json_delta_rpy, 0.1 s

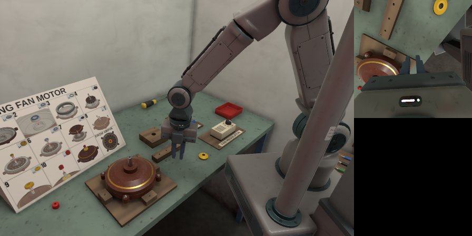R 172 395 95, -1 0 -100, -32 -95 0, 14. Camera -415 515 590, 85 -16 -51, -16 -99 5

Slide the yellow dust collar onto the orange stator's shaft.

{"arm": {"position": {"x": 12.5, "y": -17.9, "z": -4.6}, "rotation": {"roll": -0.1, "pitch": -0.1, "yaw": 1.1}}}
